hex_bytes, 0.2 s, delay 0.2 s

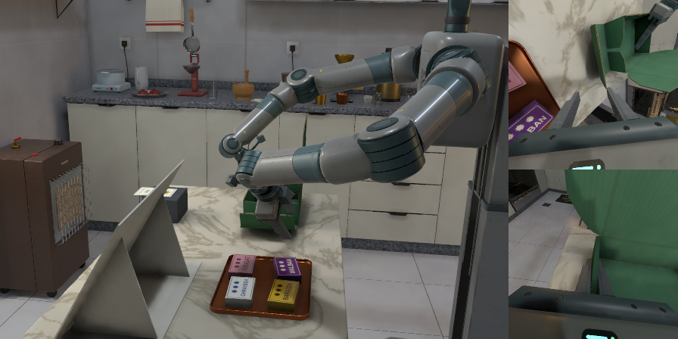R 133 573 1704, 79 60 -10, -13 0 -99, 9. L 97 512 1294, 35 71 61, 16 -68 71, 66. Base. Camera 595, 1 28 96, 100 -2 0

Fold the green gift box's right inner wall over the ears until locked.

800800800800800800F328007FA8068008008007B6800800800
